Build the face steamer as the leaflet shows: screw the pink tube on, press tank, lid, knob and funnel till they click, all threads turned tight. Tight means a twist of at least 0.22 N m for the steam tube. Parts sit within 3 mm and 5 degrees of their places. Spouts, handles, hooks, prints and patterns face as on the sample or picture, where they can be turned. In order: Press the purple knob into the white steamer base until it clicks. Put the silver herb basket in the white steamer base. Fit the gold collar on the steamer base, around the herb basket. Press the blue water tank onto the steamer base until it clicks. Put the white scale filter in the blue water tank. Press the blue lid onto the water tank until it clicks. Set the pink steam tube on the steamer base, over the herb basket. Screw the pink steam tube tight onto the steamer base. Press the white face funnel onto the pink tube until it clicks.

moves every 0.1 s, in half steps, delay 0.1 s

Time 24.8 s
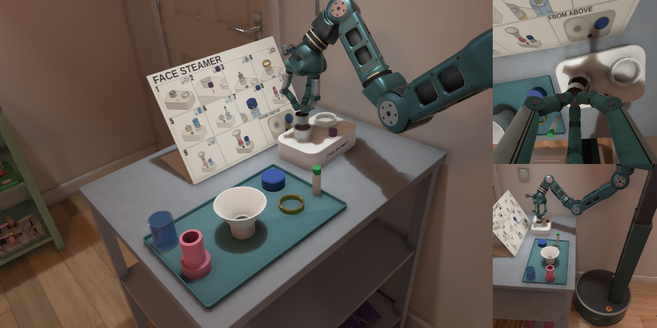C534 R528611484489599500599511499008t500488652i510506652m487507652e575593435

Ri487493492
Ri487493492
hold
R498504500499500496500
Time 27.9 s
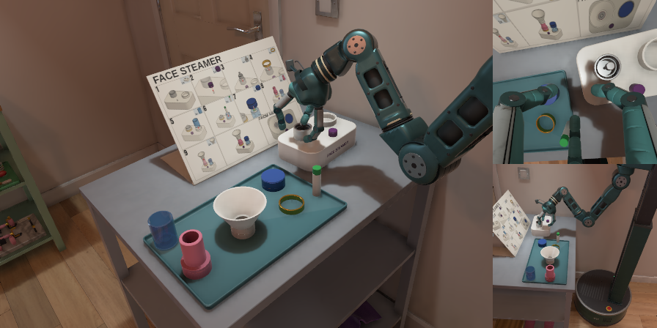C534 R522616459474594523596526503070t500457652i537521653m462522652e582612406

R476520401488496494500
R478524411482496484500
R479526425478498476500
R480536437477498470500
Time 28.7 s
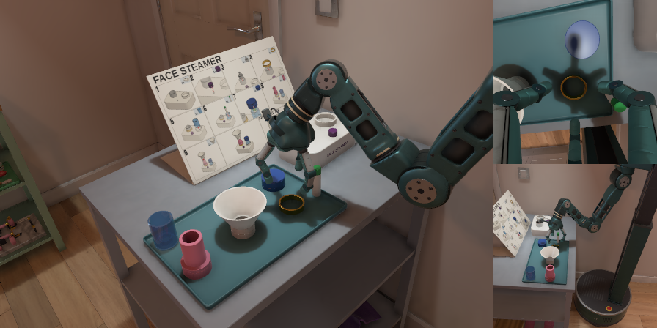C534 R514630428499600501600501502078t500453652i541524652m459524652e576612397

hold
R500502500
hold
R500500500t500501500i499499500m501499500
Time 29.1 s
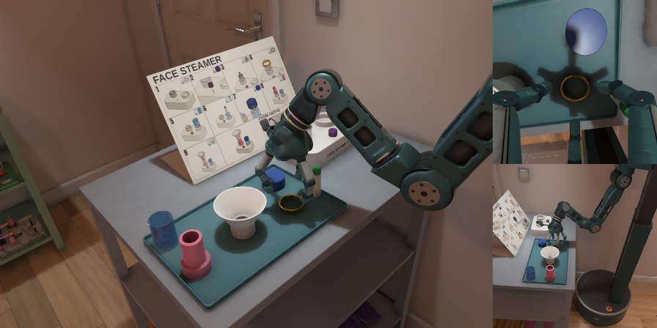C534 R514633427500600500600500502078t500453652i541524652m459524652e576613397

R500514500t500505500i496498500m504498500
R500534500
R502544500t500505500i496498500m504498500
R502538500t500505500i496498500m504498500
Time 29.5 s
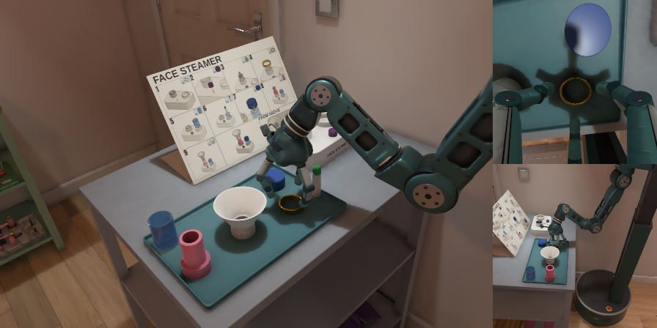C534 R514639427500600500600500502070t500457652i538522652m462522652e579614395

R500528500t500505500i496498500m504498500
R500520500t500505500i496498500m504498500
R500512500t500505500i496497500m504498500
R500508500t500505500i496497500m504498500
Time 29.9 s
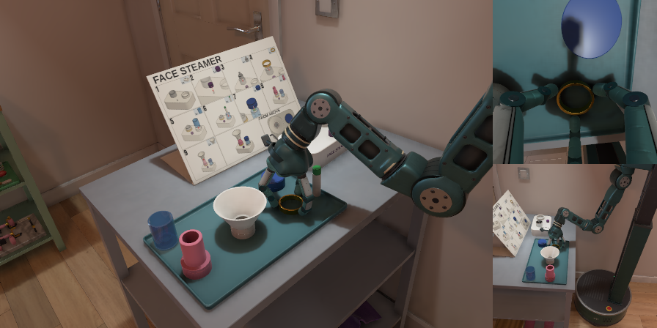C534 R514643427500600500600500502059t500463652i534519652m466519652e581614394

Rt500505500i496497500m504498500
Rt500499500i499500500m501499500
Rt500504499i493496498m507496498
Rt500511497i485491495m515491495
Rt500518494i478487491m522488491
R500498500m521488492
R500496500
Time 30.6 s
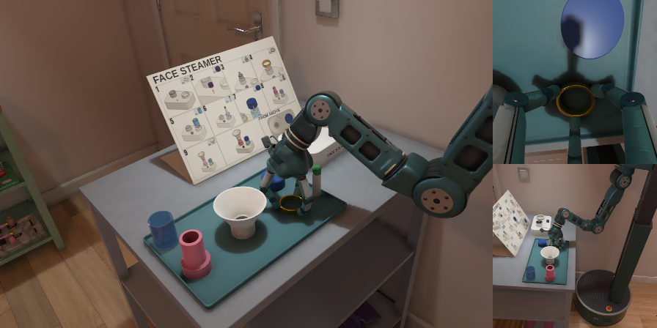C534 R514644427500600500600500502053t500467652i531518652m469518652e581615394

R500480502
R500460502500500502500t500515495
R503440512504500509500
R507428523511500520500
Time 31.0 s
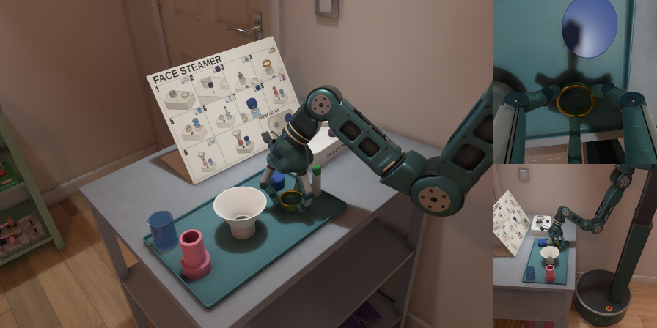C534 R514638428498600501600502502053t500467652i531518652m469518652e579614396

R512432534516500525500
R516442544520502526500
R517452558520502524500
R520456571521502520500
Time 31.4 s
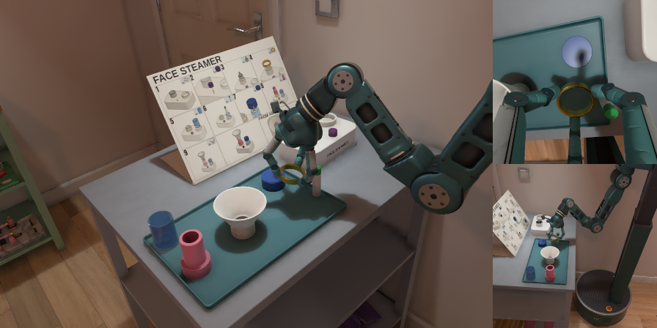C534 R516624436480597513598520503053t500467652i531518652m469518652e583615397

R521462583517502511500
R521468592511502502500
R521474594501504494500
R519478594492504483500
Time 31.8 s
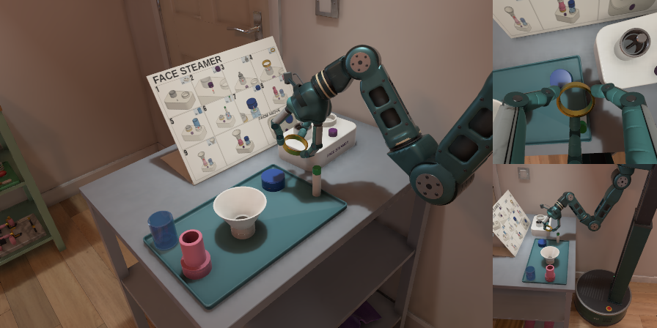C534 R521616455474594523597526504053t500467652i531518652m469518652e581611407

R517482586485502477500
R515486577480502476500
R514492571478502476500
R514496571477500479500
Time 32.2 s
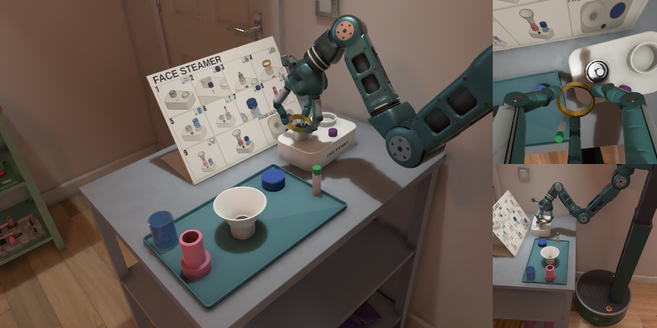C534 R525613472490599511600510500053t500467652i531518652m469518652e574599426

R513504559482500486500
R511514541490502492500
R504516520
hold
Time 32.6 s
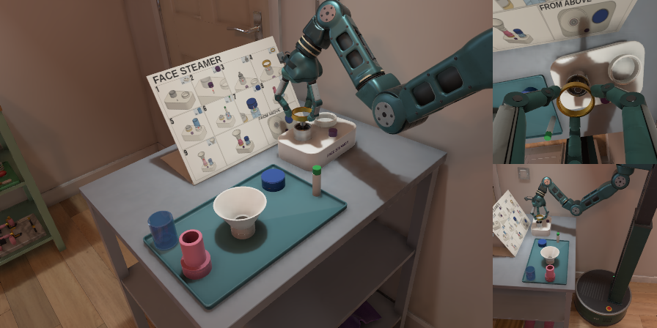C534 R528615483500600499600500499053t500467652i531518652m469518652e572592434

hold
R500514500
R498530500
R498532500
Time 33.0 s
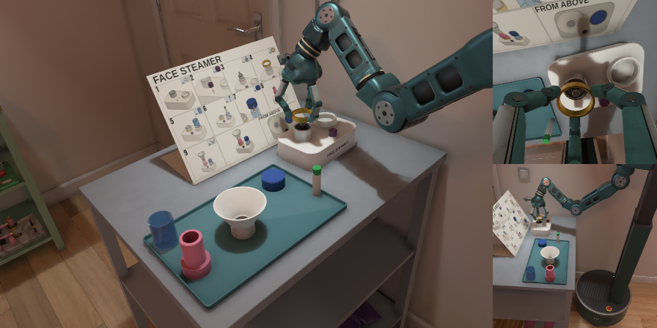C534 R528617484500600500600500499053t500467652i531518652m469518652e573593433

R498526500
R500522500
R500522500
R500524500
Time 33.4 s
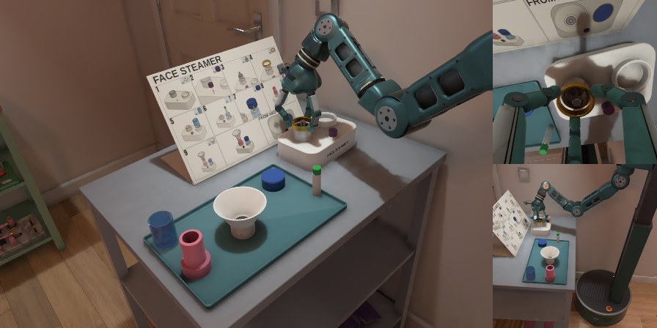C534 R527623484500600500600500499053t500467652i531518652m469518652e573595432

R500526500
R500524500
R500522500
R500518500
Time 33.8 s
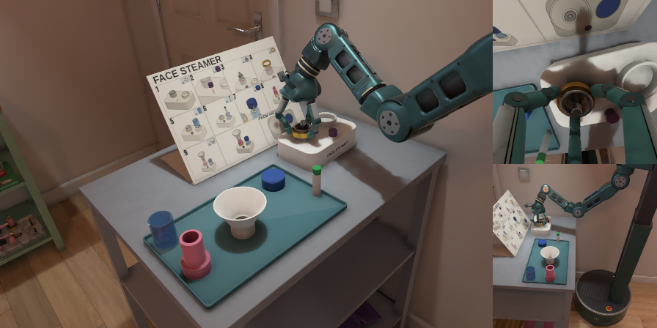C534 R527628484500600500600500499053t500467652i531518652m469518652e574596430

R500512500
R500506500
hold
hold
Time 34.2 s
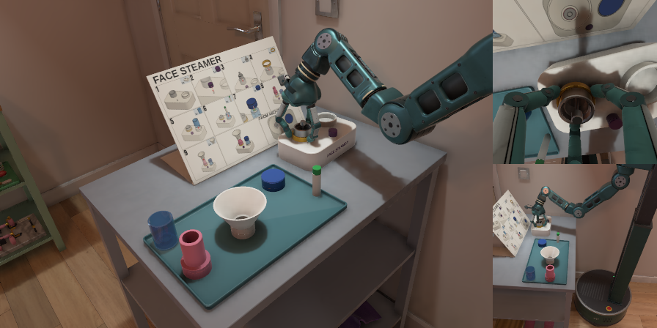C534 R527630484500600500600500499053t500467652i531518652m469518652e574597430

R500502500t500508498i489494497m511494497
R500500500t500500499i499500500m501500500
Rt500499500i501500500m499500500
R500494500t500499500i501501500m499501500
R500472498500498502500t500498500i501501500m499501500
R494448493501496504500t500498500i502501500m498501500
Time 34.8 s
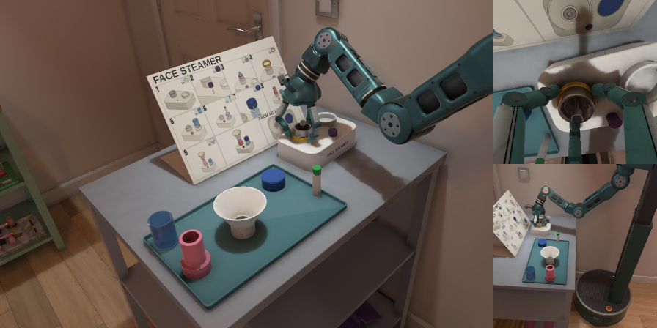C534 R527628484499600500600501499058t500465652i533519652m467519652e574596430

R479428478504492507500t500492500i506504500m494503500
R463422461507490513500i505503500m495503500
R444436445510488516500
R434458433511486520500
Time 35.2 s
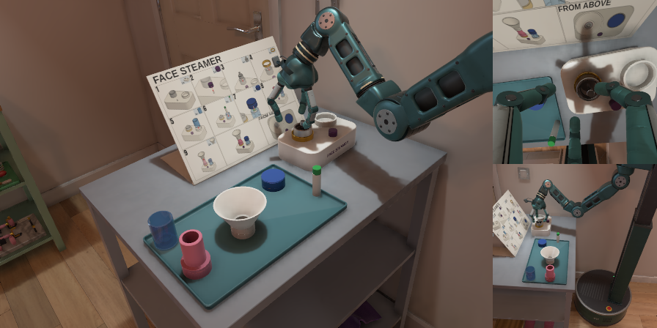C534 R519613476490599505599509506070t500457652i538522652m462522652e571596429

R426478426509486523500
R426490425508486525500
R426498425505484523500
R424504425502482520500
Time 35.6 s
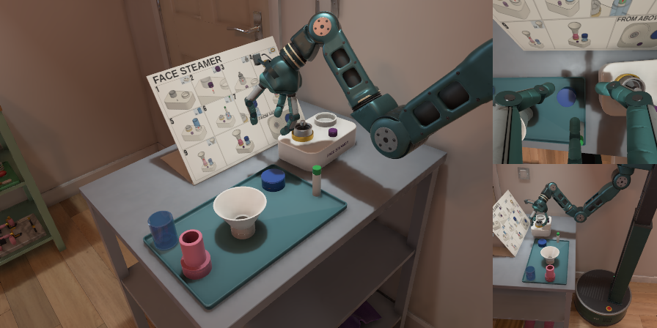C534 R503609460473596509595525518071t500457652i538522652m462522652e568601419

R424510427498482517500
R424512425495482513500
R422510425496482511500
R422508427496480511500
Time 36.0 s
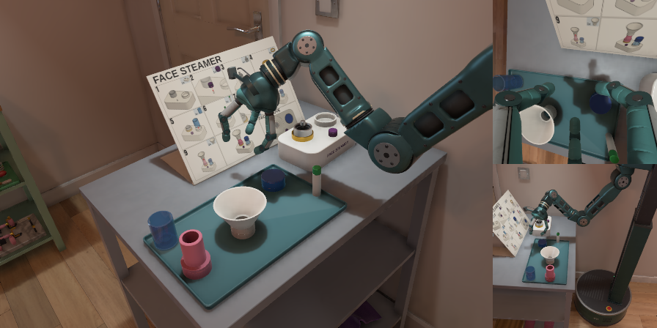C534 R486611444462593503589535530071t500457652i538522652m462522652e564602412

R424508427494480510500
R422510427493482504500
R422510427491482498500
R420510428490482494500
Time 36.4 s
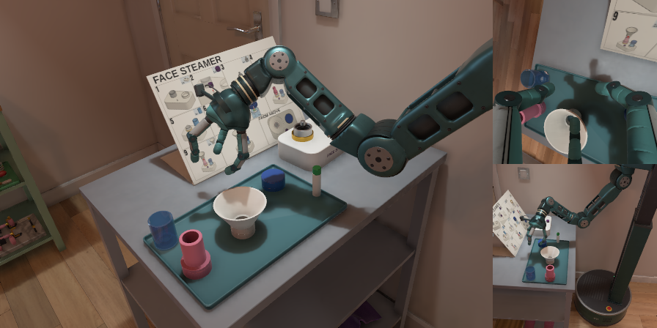C534 R469613428460592493583539540071t500457652i538522652m462522652e556599408

R422512425492484490500
R422514427493486489500
R425520431494486491500
R433524437496488493500
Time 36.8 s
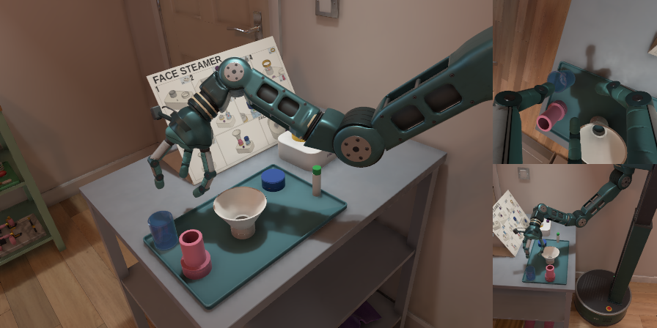C534 R452617412469594484581535548071t500457652i538522652m462522652e542589405

R451526454497492497500
R471526472500494500500
R487518489500498502500
hold
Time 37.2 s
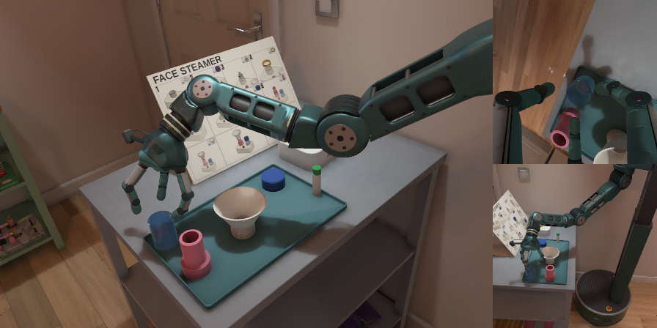C534 R444622405472594482579533551071t500457652i538522652m462522652e536583403

hold
hold
R502522500t500502500i498499500m502499500
R502540500t500504500i496498500m504498500
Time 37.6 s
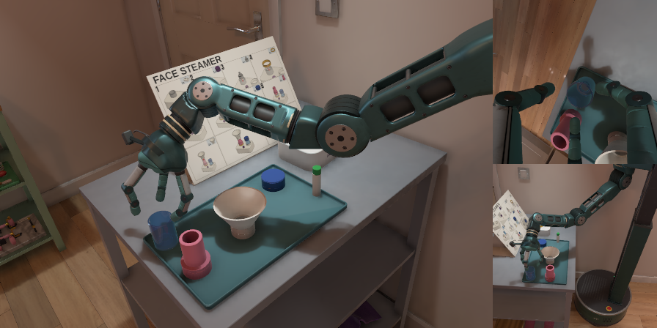C534 R444624405471594482579534551070t500457652i538522652m462522652e537584403

R502544500t500504500
R500534500t500504500i496498500m504498500
R500526500t500504500i496498500m504498500
R502520500t500504500i496498500m504498500
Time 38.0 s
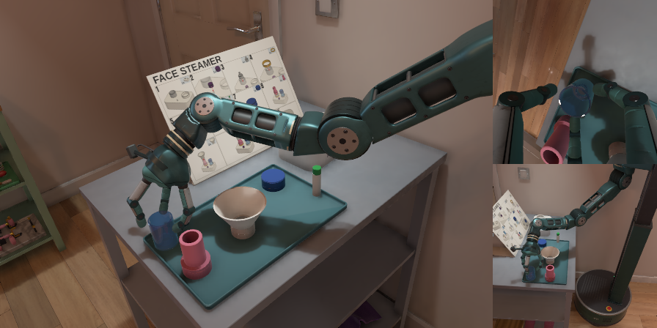C534 R445632405472594482579534551060t500462652i534519652m467519652e537584402

R500512502t500504500i496498500m504498500
R500506500t500504500i496498500m504498500
Rt500504500i496498500m504498500
Rt500504500i496498500m504498500
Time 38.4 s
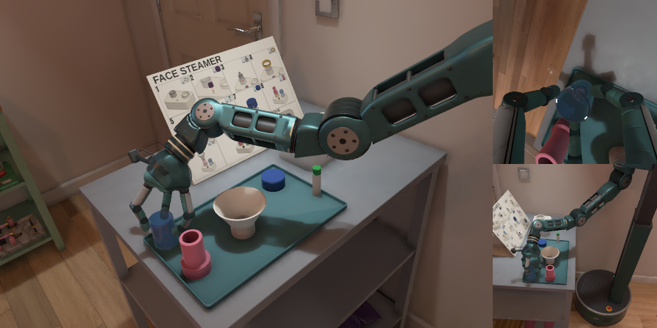C534 R445633405471594482579534551051t500467652i529517653m471517653e537584402

Rt500507498i491495497m509495497
Rt500523491i472484486m528484486
Rt500536481i457475469m543475469
Rt500539477i454473463m546473463
R500494502t500537478
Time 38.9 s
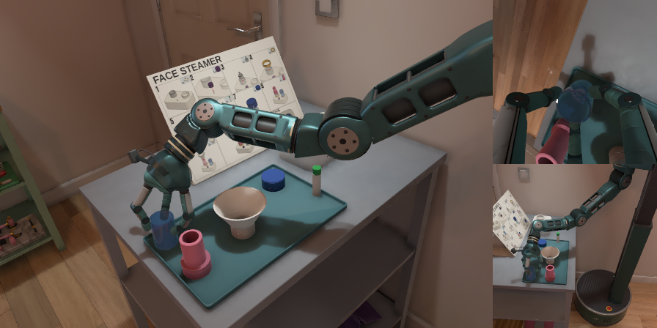C534 R445633405471594482579534551045t500470651i527516652m473516652e537585402

R503470503t500536479
R508446508500504500500
R529432526500508502500
R552430548500512502500
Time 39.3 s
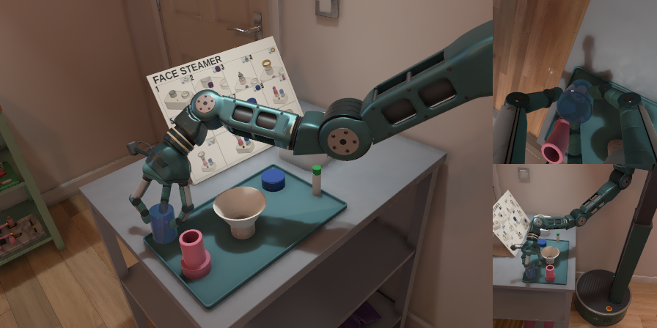C534 R446626406471594482580534550045t500471651i527516652m473516651e540587403

R567442563501516504500
R575458569501518504500
R578470575501520504500
R579476577503520503500
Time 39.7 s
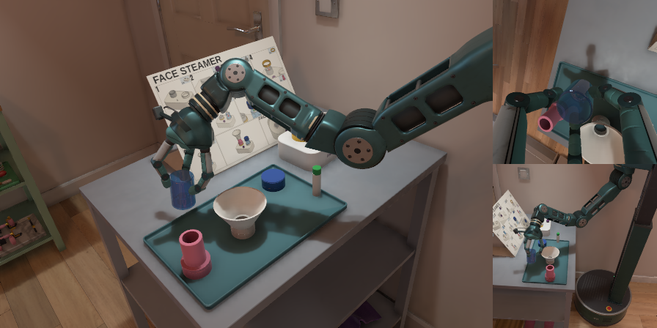C534 R461614420466593487584537540045t500471651i527516652m473516651e550595408

R579484577503522503500
R581486576502522502500
R581486576502522502500
R579486577502522500500
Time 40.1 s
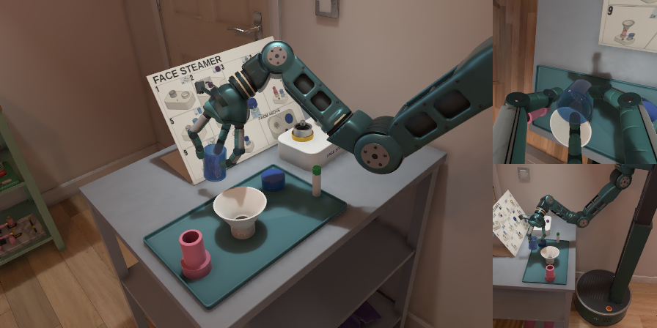C534 R478610436462592495589538527045t500471651i527516652m473516651e561601412

R578488575502524498500
R578488575501524496500t500535480i453475463m546475463
R578488575501524496500i453475463m546475463
R579486577502524498500i453475463m546475463
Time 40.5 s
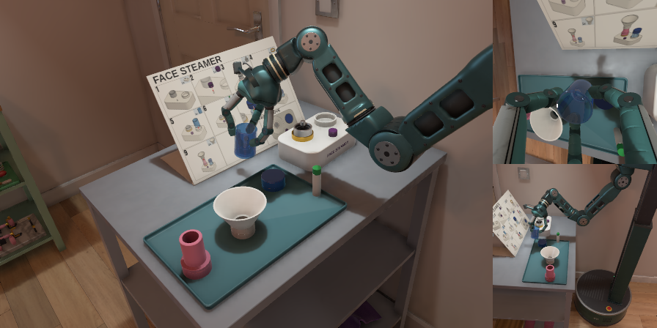C534 R495607453463593502592537511045t500471651i527516652m473516651e569602417

R579488577501522496500i453475463m546475463
R579488577499522496500i453475463m547475463
R579486577497522497500i453475463m547475463
R579486577497522495500i453475463m547475463
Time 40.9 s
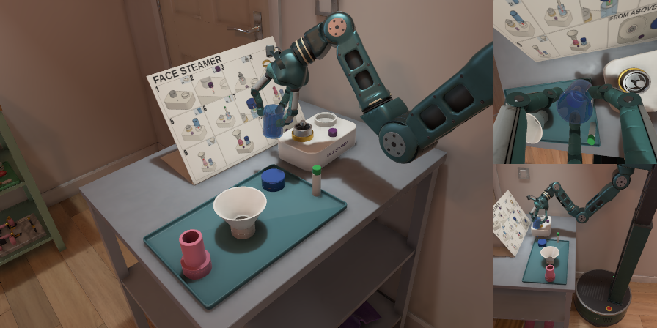C534 R512605469465593508593535495045t500471651i527516652m473516651e576601424

R579488577496520493500i453475463m547475463
R579492577494520493500i453475463m547475463
R579496577495518495500i453475463m547476463
R576504575495518495500i453475463m547476463
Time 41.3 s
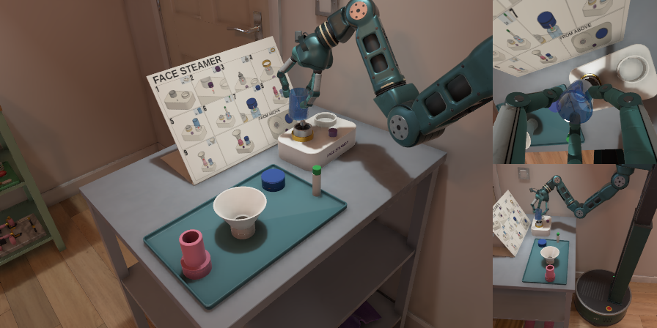C534 R529603486470595509593531479045t500471651i527516652m473516651e582597433

R574518572497516495500i453475463m547476463
R566532563497514497500i453476463m547476463
R545540543498510498500i453476463m547476463
R523540521500506500500i453476463m547476463
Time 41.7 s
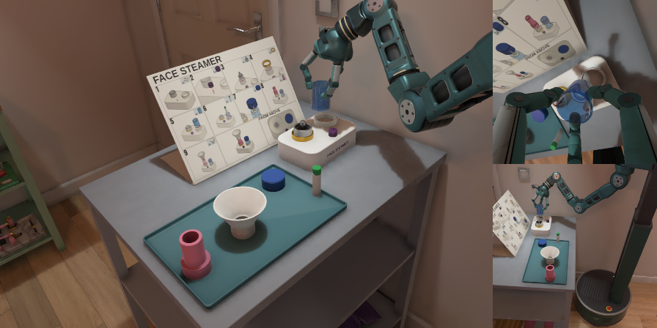C534 R544608500474596509591528468045t500471651i527516651m473516651e589595437

R508526506502504500500i453476463m547476463
R502508502i453476463m547476464
Ri453476463m547476464
Rt500535481i453476463m547476464
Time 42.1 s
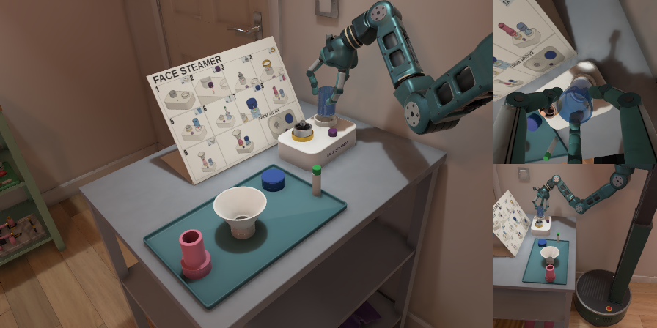C534 R546612502474596510590528466045t500471651i527516651m473516651e589596436

R498500500i453476463m547476463
R496506501500500498500i453476463m547476463
R496514501i453476463m547476463
R496520499i452476463m547476463
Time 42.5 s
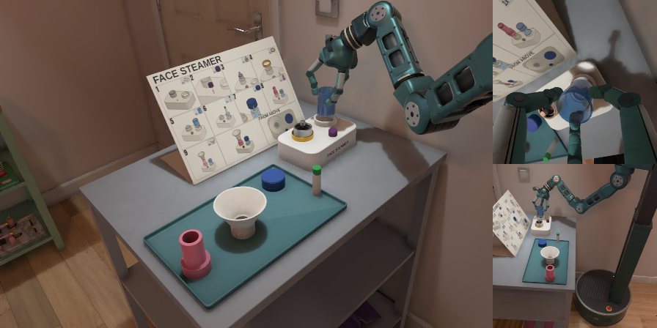C534 R546613502475596510590527466045t500471651i527516651m473516651e589596435

R498522498i452476463m547476463
R500522500i452476463m547476463
R500522500i452476463m548476463
R500522500i452476462m548476463
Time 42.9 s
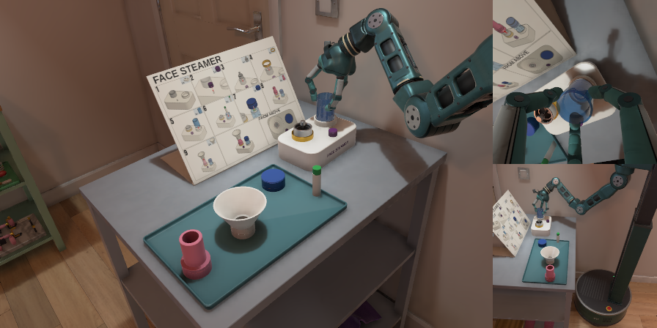C534 R546618502475596510590527466045t500471651i527516652m473516651e589598434

R500524500t500534481i452476462m548477463
R502526500i452476462m548477463
R500532500i452476463m548477463
R500536500i452476463m547477464
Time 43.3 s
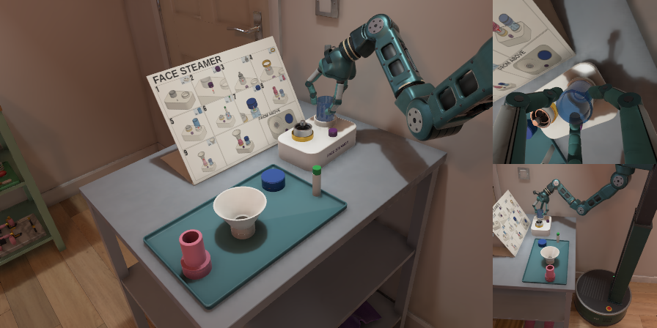C534 R546620502474596511590528467045t500471651i527516651m473516651e590599433

R500538500t500536479i455474465m545474466
hold
hold
R500524500t500520492i474485488m526485488
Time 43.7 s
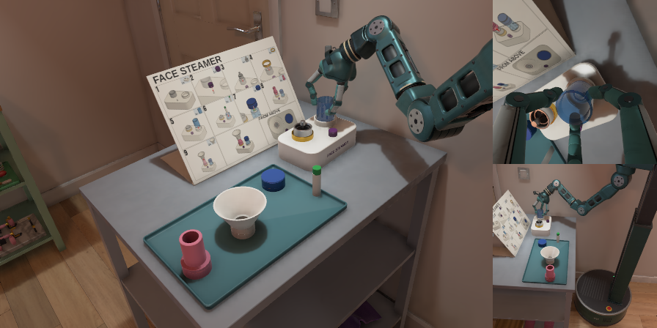C534 R546620502474596512590528467044t500471651i527516651m473516650e590599433

R500510500t500499500i499500500m501500500
R500504500i500500501m500500501
R500500500t500499500i501500500m499500500
R500498500t500499500i501500500
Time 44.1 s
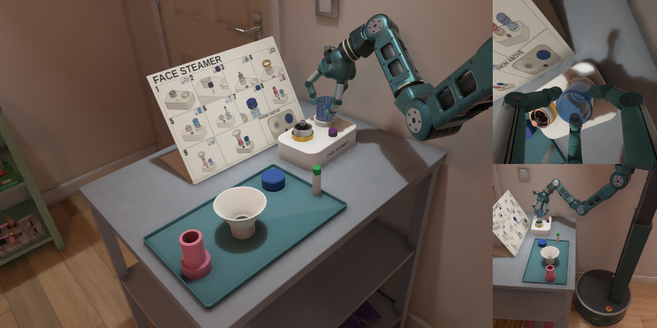C534 R546620502475596510590527466049t500468651i529517652m471517651e589599433

R500494498t500498500i501501500m499501500
R500474498t500494500i505503500m496502500
R496452491504500501500t500492501i506503500m495503501
R492438465511498504500t500494501
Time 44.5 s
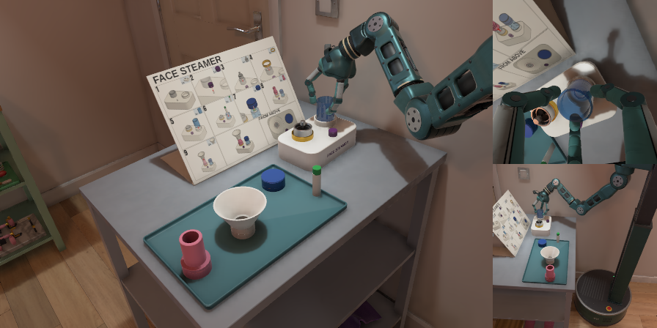C534 R546616502475596510590527466056t500464651i532519652m469518651e589598434

R486436438518498506500i502501501
R480452412520498508500
R477476399518498508500
R476496395509496504500
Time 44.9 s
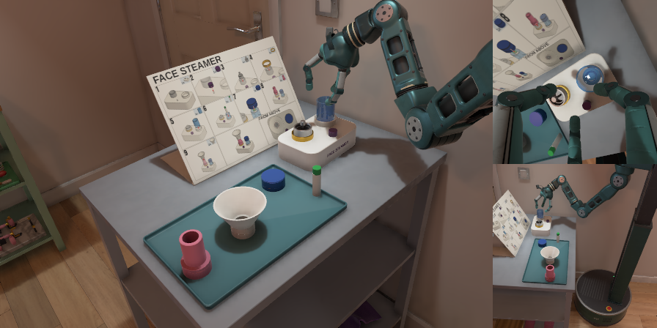C534 R542604488470593522589535472064t500460652i536520653m466520652e588605423

R474508395500496500500
R475516397493496497500
R475518399490494494500
R473520399483494487500
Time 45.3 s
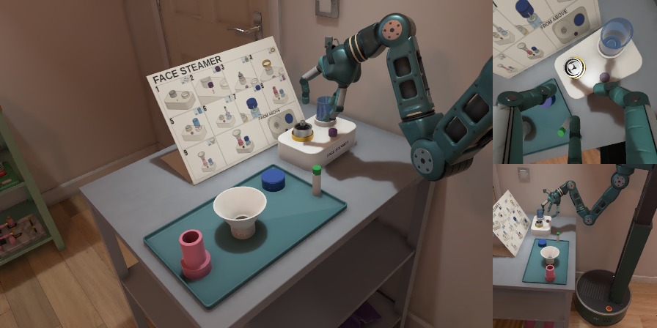C534 R537606465470593522590535474064t500460652i535520653m466520652e587611410

R474524401478494483500
R475530407480494482500
R477532417484496483500
R484532440489498488500
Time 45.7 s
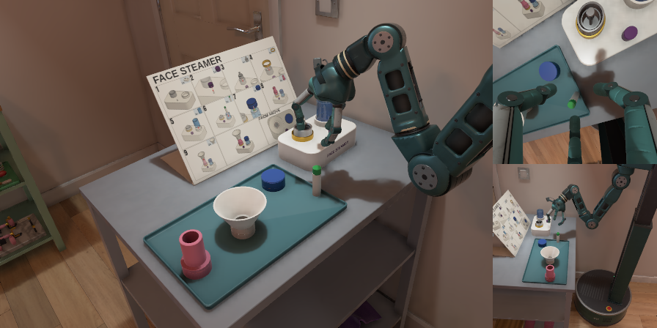C534 R532612444481598508594521474064t500460652i535520653m466520652e583613403

R492530465494498493500
R496520484
hold
hold
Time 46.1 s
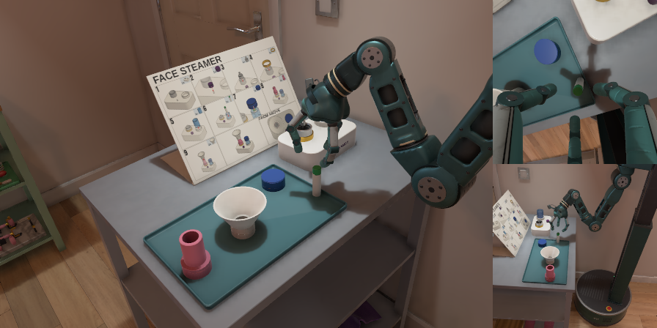C534 R530617437485599505595515475064t500460652i535520653m466520652e584614399

hold
R500510500t500504500i495497499m504498500
R500520500
R500522500t500504500i495497500m504498500
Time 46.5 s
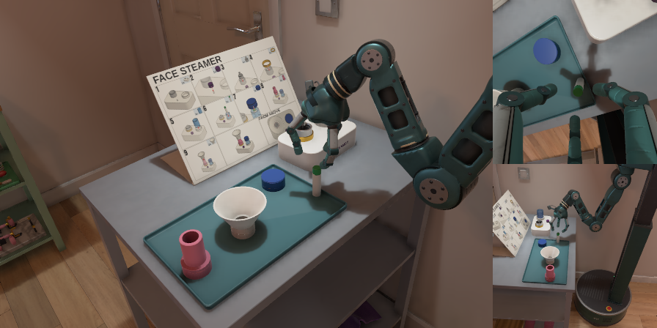C534 R530619437485599504595515474058t500463652i532519652m468519652e585615398

R500520500t500504500i496498500m504498500
R500520500t500504500i496498500m504498500
R500518500498498500500t500504500i496498500m504498500
R502516500t500504500i496498500m504498500
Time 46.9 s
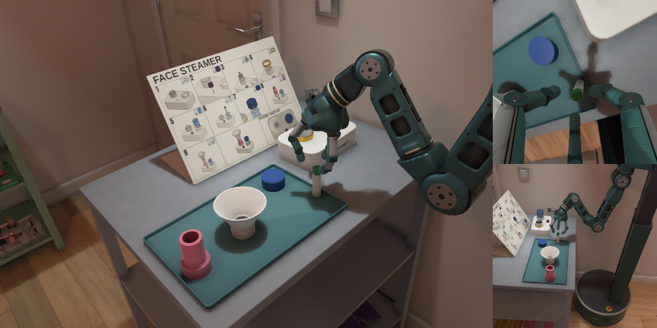C534 R530623437485599504596515475048t500467652i528516652m472516652e587616396

R502514500t500504500i496498500m504498500
R500512500t500504500i496498500m504498500
R500512500t500504500i496498500m504498500
R500510500t500504500i496498500m504498500
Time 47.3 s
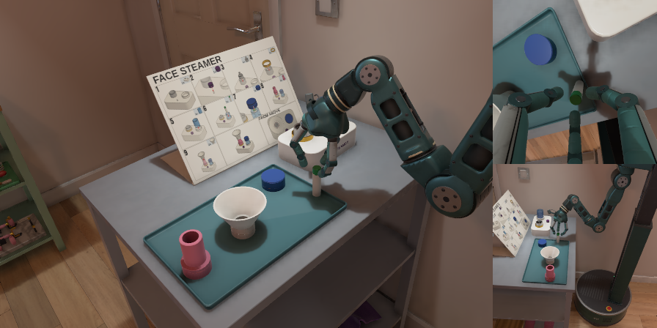C534 R530626437485599503596515475038t500472652i523513652m476514652e589616394

R500508500t500504500i496498500m504498500
R500506500t500504500i496498500m504498500
R500506500t500504500i496498500m504498500
Rt500504500i496498500m504498500
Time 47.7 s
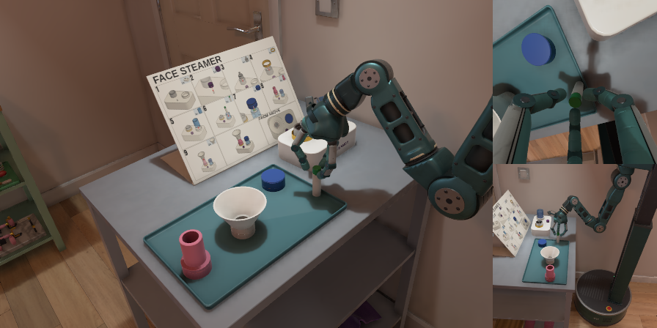C534 R530628437485599503596515475028t500477652i519511652m481511652e589616393

R500502500t500504500i496498500m504498500
Rt500504500i496498500m504498500
Rt500504500i496498500m504498500
Rt500504500i496498500m504498500
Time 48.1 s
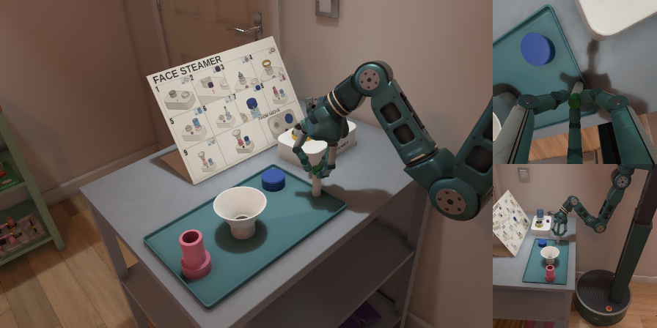C534 R530628437485599503596515475018t500482652i515509653m485509653e590616393

Rt500501501i499500500m501500500
Rt500510495i486492492m514492492
Rt500521488i472484480m528484480
Rt500529480i464479468m536479468
Rt500527482i465480470m535480470
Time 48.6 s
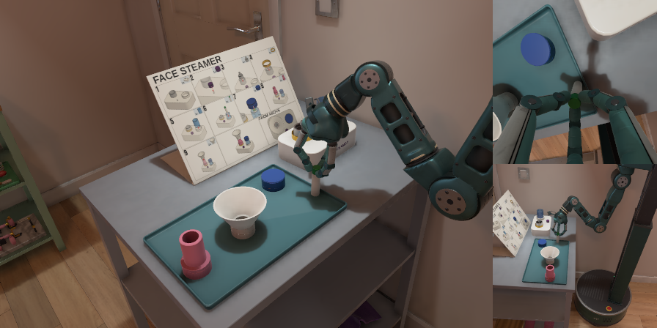C534 R530628437485599503596515475013t500485651i513507652m487507652e590616393

R500494500
R501472504500502502500
R503448512503502503500
R510432537510504510500
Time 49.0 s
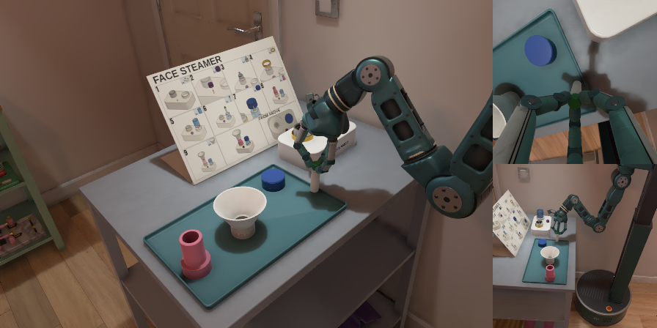C534 R530622438484599504595517475013t500485651i513507652m487507651e587615396

R516426562518506516500
R522432581523506519500
R524442589522508517500
R525450595519510510500
